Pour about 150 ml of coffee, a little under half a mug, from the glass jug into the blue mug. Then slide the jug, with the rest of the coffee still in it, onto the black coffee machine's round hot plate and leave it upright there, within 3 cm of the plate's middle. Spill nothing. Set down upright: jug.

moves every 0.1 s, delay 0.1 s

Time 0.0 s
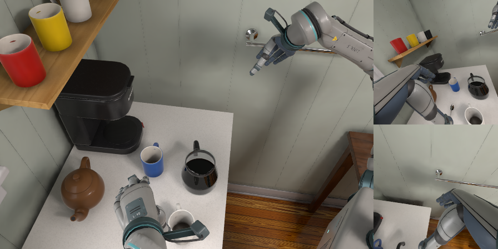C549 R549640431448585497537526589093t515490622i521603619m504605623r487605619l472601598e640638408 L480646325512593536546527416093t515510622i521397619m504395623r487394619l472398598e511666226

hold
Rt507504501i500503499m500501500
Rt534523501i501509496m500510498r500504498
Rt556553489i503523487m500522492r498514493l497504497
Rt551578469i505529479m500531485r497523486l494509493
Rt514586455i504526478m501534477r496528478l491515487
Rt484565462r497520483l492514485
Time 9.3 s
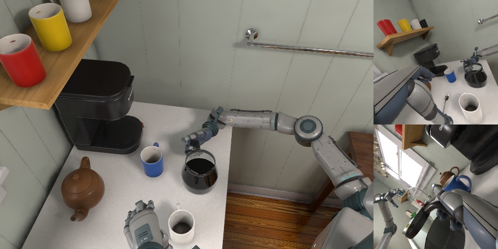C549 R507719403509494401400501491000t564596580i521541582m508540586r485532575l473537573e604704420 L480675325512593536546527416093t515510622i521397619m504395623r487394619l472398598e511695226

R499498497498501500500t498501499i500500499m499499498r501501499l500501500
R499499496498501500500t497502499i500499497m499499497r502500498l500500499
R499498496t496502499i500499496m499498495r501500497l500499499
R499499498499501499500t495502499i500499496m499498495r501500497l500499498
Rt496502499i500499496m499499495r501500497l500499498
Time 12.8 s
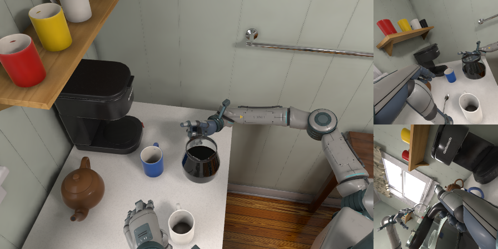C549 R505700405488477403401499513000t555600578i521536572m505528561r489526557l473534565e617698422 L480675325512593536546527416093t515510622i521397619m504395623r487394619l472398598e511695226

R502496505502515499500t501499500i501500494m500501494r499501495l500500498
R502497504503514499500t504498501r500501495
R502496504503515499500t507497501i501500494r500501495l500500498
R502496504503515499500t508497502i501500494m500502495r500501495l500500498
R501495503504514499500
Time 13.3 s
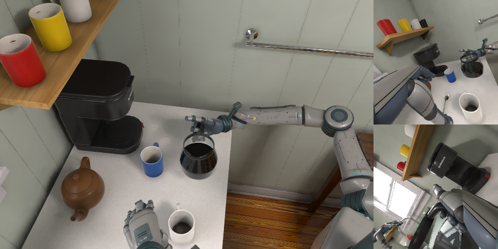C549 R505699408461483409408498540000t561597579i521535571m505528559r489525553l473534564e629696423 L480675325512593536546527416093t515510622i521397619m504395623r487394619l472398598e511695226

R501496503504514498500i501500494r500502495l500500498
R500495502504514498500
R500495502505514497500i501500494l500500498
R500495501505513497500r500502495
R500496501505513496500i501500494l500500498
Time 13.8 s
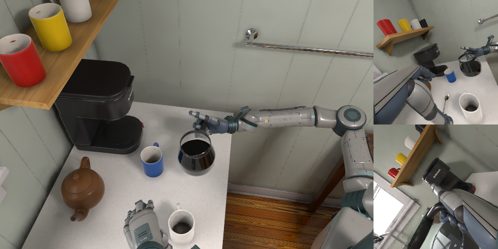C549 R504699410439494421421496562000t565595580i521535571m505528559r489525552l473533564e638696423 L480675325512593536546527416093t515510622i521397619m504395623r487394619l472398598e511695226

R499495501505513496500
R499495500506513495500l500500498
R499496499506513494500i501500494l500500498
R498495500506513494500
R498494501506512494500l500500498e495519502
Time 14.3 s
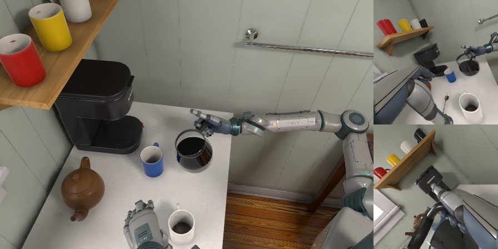C549 R502699411422510439438495578000t565596580i521535570m505528559r489525551l473533563e641705424 L480675325512593536547527416093t515510622i521397619m504395623r487394619l472398598e511695226

R498492500505512494500e493507501
R497493499505512494500l500500498
R496492499505512494500l500500498
R495494498505512493500
R494494499505511492500l500500498
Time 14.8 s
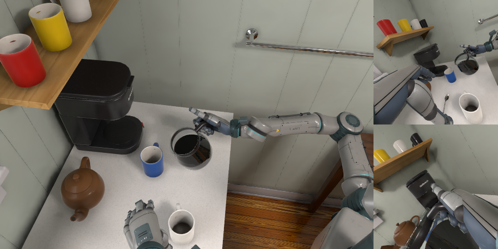C549 R499697413412525460457493590000t565596580i521534570m505528558r489525551l474532562e636704424 L480675325512593536546527416093t515510622i521397619m504395623r487394619l472398598e511695226

R494495499505511491500l500500498
R494496500504511491500
R493496500504511491500l500500498
R492495499504511490500i501500494l499500498
R492496499503510490500e476484495
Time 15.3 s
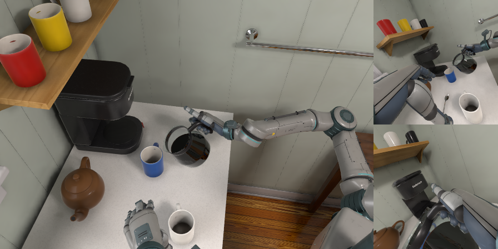C549 R495696414412543481474491596000t565596580i521534570m505528559r489525551l473531560e626695423 L480675325512593536547526416093t515510622i521397619m504395623r487394619l472398598e511695226

R493496500503508492500l500500498
R495497500502506493500
R497497500501505495500l500500497
R498497500501504496500
Ri501500494
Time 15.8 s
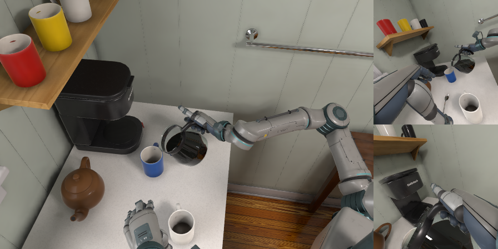C549 R492697414416553492484489598000t565596580i521534570m505528559r489525551l473530559e618690421 L480675325512593536547526416093t515510622i521397619m504395623r487394619l472398598e511695226

Rl500500498
hold
Rl500500497
hold
hold
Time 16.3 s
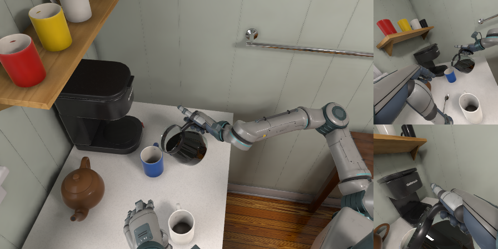C549 R492696415416554493485489598000t565596580i521534570m505528559r489525551l473529557e618690420 L480675325512593536547527416093t515510622i521397619m504395623r487394619l472398598e511695226

R502497498l500500498
hold
Rl500500498
Rl500500498
Rl500500498
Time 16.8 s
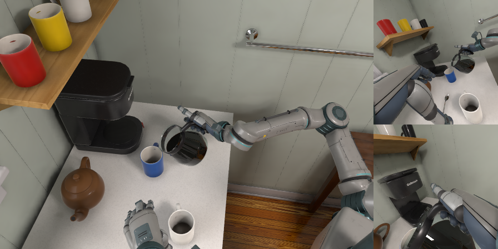C549 R492696414416554493485489598000t565596580i521534570m505528558r489525551l473529556e618689420 L480675325512593536546527416093t515510622i521397619m504395623r487394619l472398598e511695226

Rl500500498
Rl500500498
Rl500500498
Rl500500498
Rl500500498
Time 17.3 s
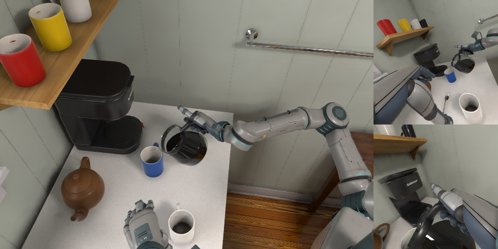C549 R492696414416554493485489598000t565596580i521534570m505528558r489525551l474528554e618689420 L480675325512593536547527416093t515510622i521397619m504395623r487394619l472398598e511695226

Rl500500498
Rl500500498
Rl500500498
R501497500l500500498
R498497502503499498500l500501498
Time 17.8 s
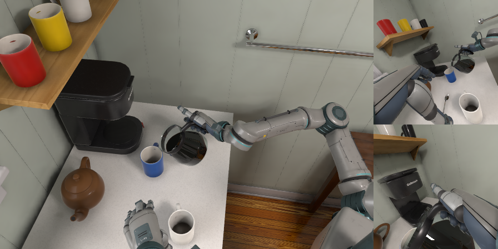C549 R492696414416554493485489598000t565596580i521534570m505528558r489525551l474528552e618689420 L480675325512593536547527416093t515510622i521397619m504395623r487394619l472398598e511695226

R495497503506498496500l500501498
R494497502505499495500
R495497499503500494500
R494497496502500493500
R492496496502500491500
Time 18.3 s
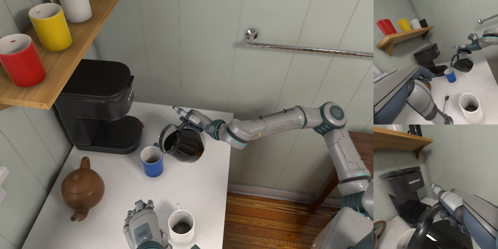C549 R488696415421562496482483597000t565596580i521534570m505528558r489525551l474528552e613686418 L480675325512593536547526416093t515510622i521397619m504395623r487394619l472398598e511695226

R491496496502500489500
R491495496503500489500
R494494497502500492500i501500494
R497493498501500493500
R499493499501500494500
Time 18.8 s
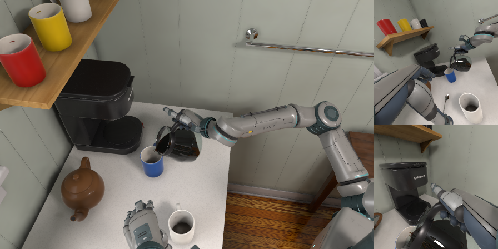C549 R484696414432573499479482596000t565596580i521534570m505528558r489525551l474528552e606681414 L480675325512593536547526416093t515510622i521397619m504395623r487394619l472398598e511695226

R500494499501500495500
R500495499501500497500
R500496499501500498500
R501496499500500498500
R501496499500500498500
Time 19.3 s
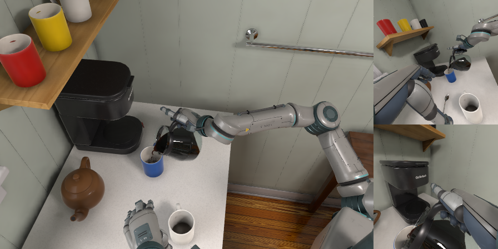C549 R483695414436577500478482596000t565596580i521534570m505528558r489525551l474528552e604679412 L480675325512593536547526416093t515510622i521397619m504395623r487394619l472398598e511695226

R501496499500500498500
R501497499500500498500i501500494
R501496499500500498500
R501496499500500498500
R501496499500500498500
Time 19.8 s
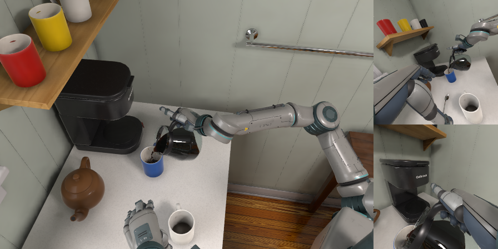C549 R483694414437578500477482596000t565596580i521534570m505528558r489525551l474528552e603678411 L480675325512593536547526416093t515510622i521397619m504395623r487394619l472398598e511695226

R501497499
R501497499500500498500
R501497499
R500496499500500498500
hold
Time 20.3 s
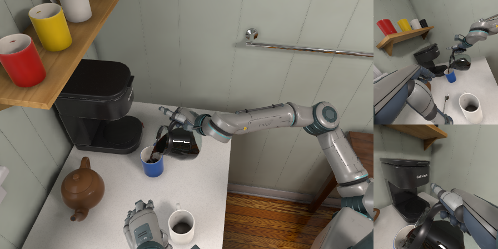C549 R483694414439579500477482596000t565596580i521534570m505528558r489525551l474528552e602678410 L480675325512593536547526416093t515510622i521397619m504395623r487394619l472398598e511695226

R501496498501500498500
hold
R501496499500500498500
hold
R500496499500500498500
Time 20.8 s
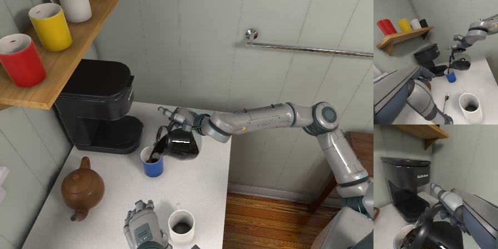C549 R482694414440580501477482596000t565596580i521534570m505528558r489525551l474528552e601677410 L480675325512593536547527416093t515510622i521397619m504395623r487394619l472398598e511695226

hold
R501496499500500498500
R501497499500500498500
R501497499500500498500
hold
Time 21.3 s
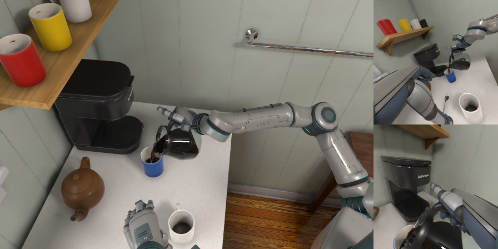C549 R482694413442581501476482595000t565596580i521534570m505528558r489525551l474528552e600677409 L480675325512593536546527416093t515510622i521397619m504395623r487394619l472398598e511695226

hold
hold
R500496499500500498500
R500495499501500497500
R500495499501500497500
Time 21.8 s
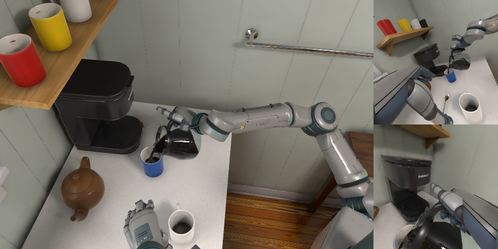C549 R482693413443582502476482595000t565596580i521534569m505528558r489525551l474528552e600676408 L480675325512593536547526416093t515510622i521397619m504395623r487394619l472398598e511695226

R500496499500500497500
R500497499500500497500
hold
hold
hold
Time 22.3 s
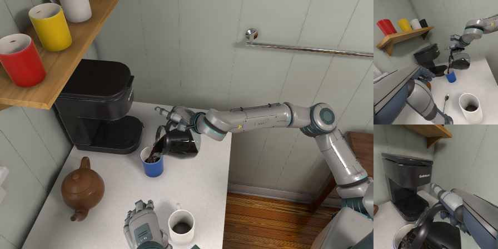C549 R481693413445584502476482595000t565596580i521534569m505528558r489525551l474528552e598675407 L480675325512593536547527416093t515510622i521397619m504395623r487394619l472398598e511695226

hold
R500496499500500498500
R499496499501500497500
R500496498501500497500
R500497498500500497500
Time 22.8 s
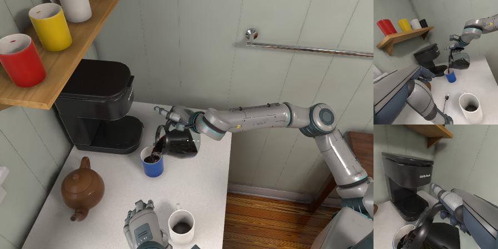C549 R481692413447585503475481595000t565596580i521534569m505528558r489525551l474528552e597675406 L480675325512593536547527416093t515510622i521397619m504395623r487394619l472398598e511695226

R501496499
R501496500500500498500i501500494
R500496499501500498500
hold
R502498499500500500500
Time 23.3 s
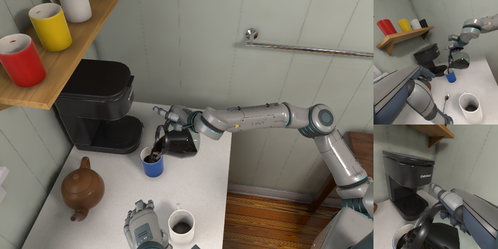C549 R480692413449586503475481595000t565596580i521534569m505528558r489525551l474528552e596674405 L480675325512593536546527416093t515510622i521397619m504395623r487394619l472398598e511695226

R505500500498500503500
R508503502497500507500
R510505503497500510500
R511506503497500511500
R511506502496500511500
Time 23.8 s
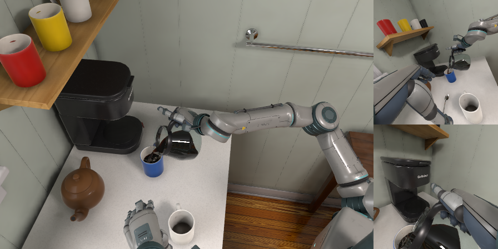C549 R483695414437577500478481596000t565596580i521534569m505528558r489525551l474528552e603678411 L480675325512593536546527416093t515510622i521397619m504395623r487394619l472398598e511695226

R511505502496500511500
R511504502496500511500
R513501502496500512500e519517514
R514499503497500511500
R513498503497500510500
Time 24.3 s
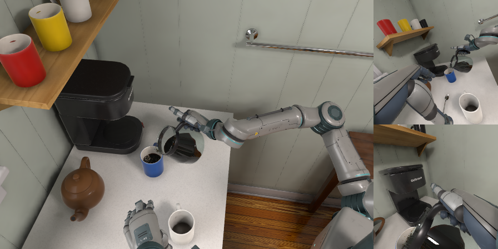C549 R489697415421561496482483597000t565596580i521534569m505528558r489525551l474528552e614687419 L480675325512593536546527416093t515510622i521397619m504395623r487394619l472398598e511695226

R511498502497500509500
R507498503498501506500
R505498505498501505500
R504499507498500506500
R505499511498500507500
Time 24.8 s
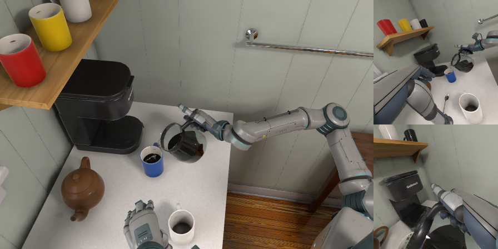C549 R492696418413549494485484597000t565596580i521534569m505528558r489525551l474528552e620691421 L480675325512593536547527416093t515510622i521397619m504395623r487394619l472398598e511695226

R506499514497501510500
R506500515496501512500
R505501517496501513500
R504501518496501513500
R503502519496501514500
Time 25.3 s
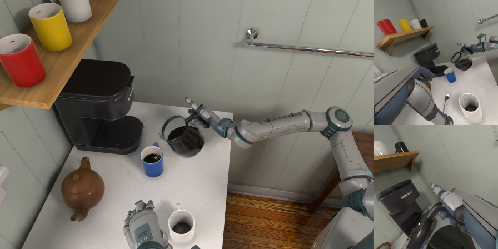C549 R494697427404529493489487599000t565596580i521534569m505528558r489525551l474528552e626699424 L480675325512593536547527416093t515510622i521397619m504395623r487394619l472398598e511695226

R502503520496502514500
R499504521496502514500l500501498
R497503522497502514500
R495505523497501514500
R492505524496501515500
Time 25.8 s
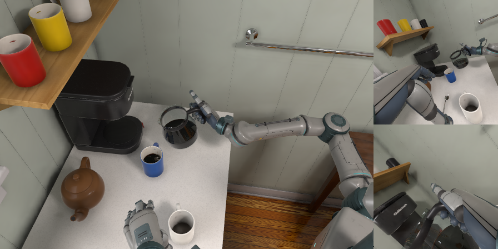C549 R493699438400503495495490599000t565596580i521534569m505528558r489525551l474527551e627708425 L480675325512593536547527416093t515510622i521397619m504395623r487394619l472398598e511695226

R488506527496502514500e484523499 Le500500500
R484506528497503513500e479521497
R482507527497503510500
R482504522498502507500l499501498
R486501515499502504500
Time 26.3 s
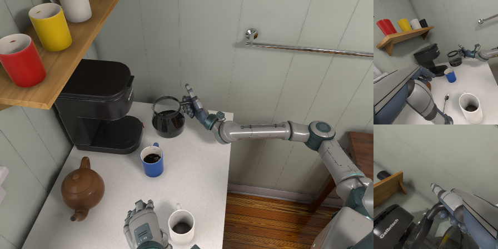C549 R484703453401483498500493600000t565596580i521534569m505528558r489525551l474527551e616717423 L480675325512593536547526416093t515510622i521397619m504395623r487394619l472398598e511695226

R491499510
R496497504
R500497501
R501497499499500501500
R501498499499500502500
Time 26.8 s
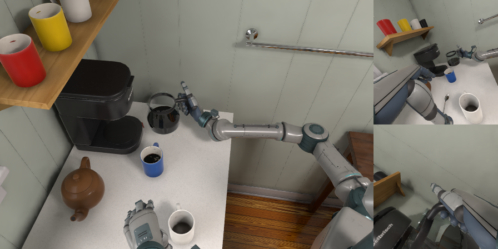C549 R482703456402482500501494600000t565596580i521534569m505528558r489525551l473527551e613718423 L480675325512593536546527416093t515510622i521397619m504395623r487394619l472398598e511695226

hold
hold
hold
hold
R500496499
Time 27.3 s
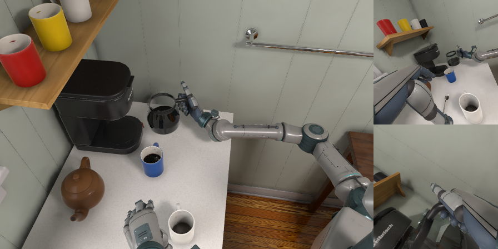C549 R482703456402481500501494600000t565596580i521534569m505528558r489525551l473527551e613718422 L480675325512593536547526416093t515510622i521397619m504395623r487394619l472398598e511695226

R500496499
R501496499
R501497499
hold
hold
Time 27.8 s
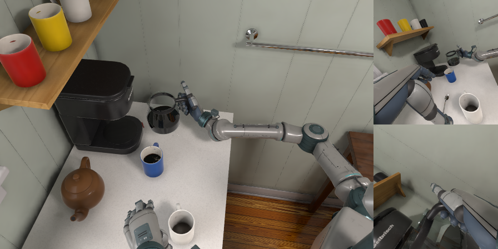C549 R482702456402481500501494600000t565596580i521534569m505528558r489525551l473527551e613718422 L480675325512593536547527416093t515510622i521397619m504395623r487394619l472398598e511695226

R494498497499501501500
R487498496
R478498493498502500500
R472498492498503499500
R466499491498503500500
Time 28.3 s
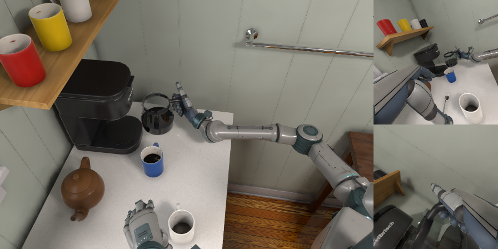C549 R473702454402482503503495600000t565596580i521534569m505528558r489525551l473527551e603717419 L480675325512593536547526416093t515510622i521397619m504395623r487394619l472398598e511695226

R464501492499504500500
R464501492499504500500e458503474
R464501492499504501500
R469502493499503501500
R474500493499503500500
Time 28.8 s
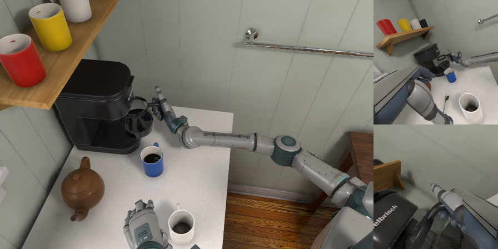C549 R453704451402482508509496599000t565596580i521534569m505528558r489525551l473527551e581718405 L480675325512593536547526416093t515510622i521397619m504395623r487394619l472398598e511694226

R482500495
R489500497
R495502499500501500500
R497502499500501499500
R499501499
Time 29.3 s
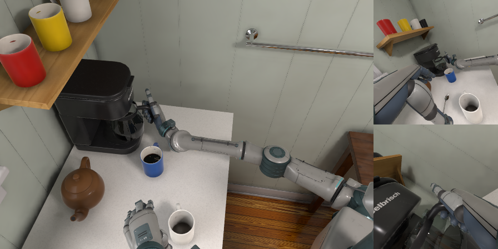C549 R447706450402483511512495599000t565596580i521534569m505528558r489525551l473527551e572716395 L480675325512593536546526416093t515510622i521397619m504395623r487394619l472398598e511694226

hold
hold
hold
R502502499499499499500t500499500m500502494l500501498
R504502499498499498500i501502501m500502505r500502506l500502506
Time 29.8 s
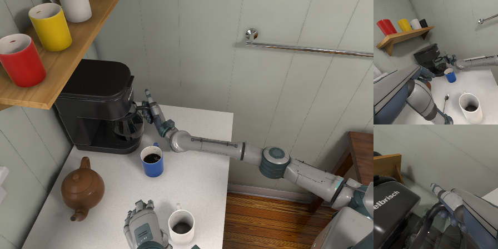C549 R447706449402484510511496599000t565596580i521534569m505527558r489525551l473527551e572717396 L480675325512593536547527416093t515510622i521397619m504395623r487394619l472398598e511694226

R505502500497499497500t499500500i500507513m500511526r500510527l500508519
R505503501498499497500i500514521m500518534r499520538l499513523
R505503501498499497500m500520529l499513520
R504504500497499497500i501508511m500513515r500511514l499509512
R503504500497499497500i501505505m500507506r501506506l499505506
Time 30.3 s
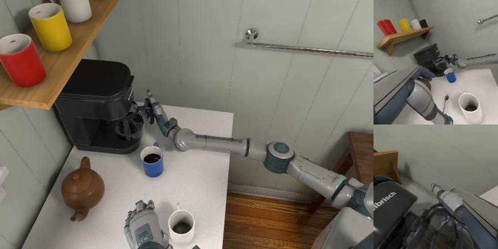C549 R450707449401489510510500600000t564596580i521547590m505548594r488544589l472542578e577717402 L480675325512593536546527416093t515510622i521397619m504395623r487394619l472398598e511694226

R503503500498499498500r500504503
R502501500499499499500r500502502
R502501502r500501500
R501501505500503499500
R502501510500506498500
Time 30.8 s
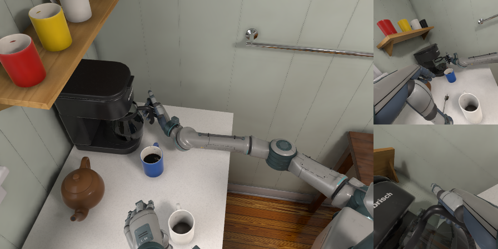C549 R451709451401492511510502599000t564596580i522550593m505550596r489547592l472544580e578717403 L480675325512593536546527416093t515510622i521397619m504395623r487394619l472398598e511694226

R502501513500508497500
R504501514500508497500
R505500513500509497500
R507499514500508497500
R511499511500503497500
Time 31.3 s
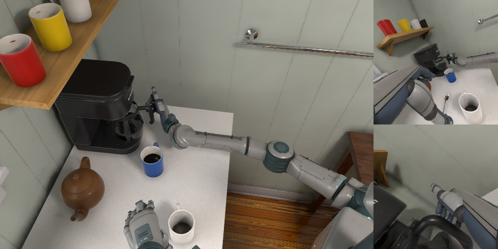C549 R453709458403497525525501597000t564596580i522550593m505550596r489547591l472544580e575714400 L480675325512593536546527416093t515510622i521397619m504395623r487394619l472398598e511694226

R516500508500497497500
R517500502500490498500e533506530
R516501495500484499500
R512500492501481500500
R508500491501480500500
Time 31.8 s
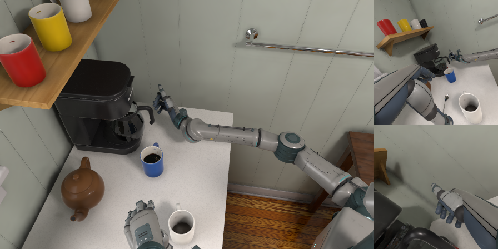C549 R461709458400500506506500600000t564596580i522550593m505550596r489547591l472544580e591717413 L480675325512593536546527416093t515510622i521397619m504395623r487394619l472398598e511695226

R506501491500480500500
R505501491500481501500
R505501486500482501500
R505502479500484500500
R504501478500488500500
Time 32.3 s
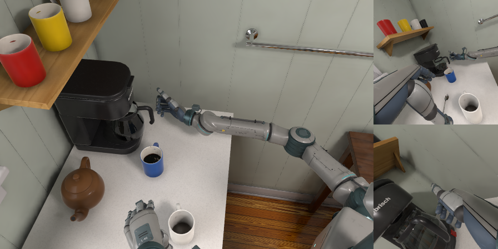C549 R464710449404500472472500596000t564596580i522550593m505550596r489547591l472544580e600717418 L480675325512593536546527416093t515510622i521397619m504395623r487394619l472398598e511695226

R503501481500492500500
R502501489
hold
hold
hold
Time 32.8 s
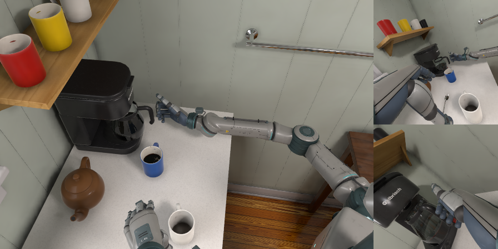C549 R465711443406500466466500594000t564596580i522550593m505550596r489547591l472544580e602717419 L480675325512593536546527416093t515510622i521397619m504395623r487394619l472398598e511695226

hold
R500500500500499500500
R499502501
hold
hold
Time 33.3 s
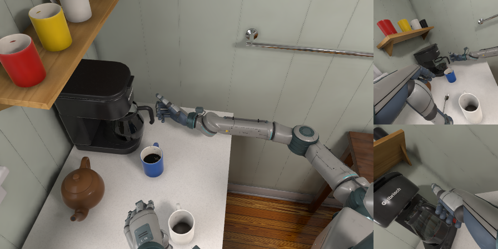C549 R465711444406500465465500594000t564596580i522550593m505550596r489547591l472544580e602717419 L480675325512593536546527416093t515510622i521397619m504395623r487394619l472398598e511695226

hold
R495500499500501500500
R491500498500502500500
R489500498500502500500
R488500498
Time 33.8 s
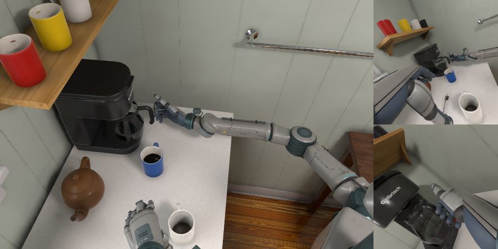C549 R462711443406500467467500594000t564596580i522550593m505550595r489547591l472544580e599717418 L480675325512593536546527416093t515510622i521397619m504395623r487394619l472398598e511695226

R488500498
R487501498m501501503
R486501498
R486500497m501502504
R487500497
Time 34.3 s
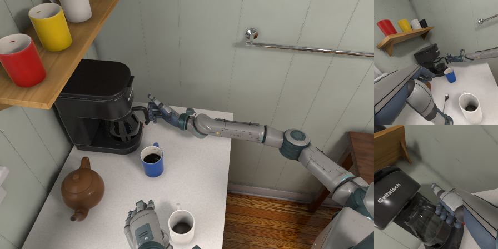C549 R455711443406500467467500594000t564596580i522550593m504549595r489547591l472544580e592717414 L480675325512593536546527416093t515510622i521397619m504395623r487394619l472398598e511695226

R490500498
R500500499m500503503
R511498500500500499500m500503503
R522490501501500498500m500501501
R529481500501500496500m500499499
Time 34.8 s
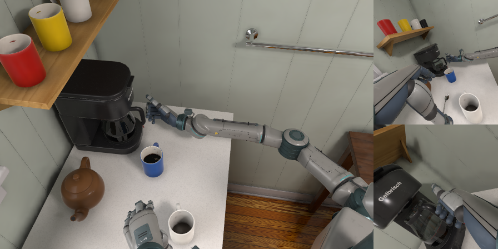C549 R458709442406501467467500594000t564596580i522550593m505552598r489547591l472544580e595714416 L480675325512593536547527416093t515510622i521397619m504395623r487394619l472398598e511695226

R532477498500500495500
R533475498500500494500e535463511
R532476498501499494500m500499499e534462506
R529478498501499494500e529465502
R523482499e523471499
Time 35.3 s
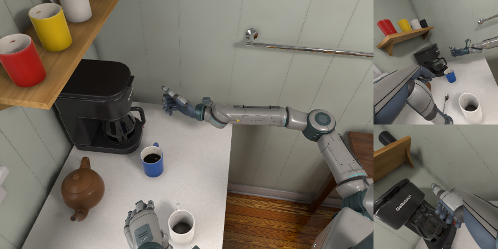C549 R475697442406511467468503595000t564596580i522550593m505550597r489547591l472544580e613695421 L480675325512593536546527416093t515510622i521397619m504395623r487394619l472398598e511695226

R516488499500499497500e515479498
R507494499e507489498
hold
hold
hold
